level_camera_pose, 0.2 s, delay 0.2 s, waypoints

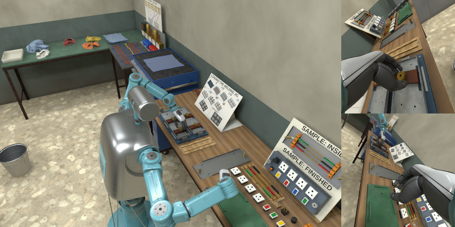R 219 1007 821, 6 97 26, 20 -26 94, 22, tips 15 29 124, 22 65 125, 4 65 125. L 27 1133 1433, 0 100 1, -78 -1 62, 31, tips 15 -24 124, 24 -70 125, 6 -70 125. Base. Camera 1198, -2 57 82, 100 4 0
R555752455506597526520474594022t500500500i500500500m500500500 L507783608500600501422499562031t500500500i500500500m500500500 B500500500

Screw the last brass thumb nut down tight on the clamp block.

R555752455505597525519474595023 L507783608499600500400499508031i499499501
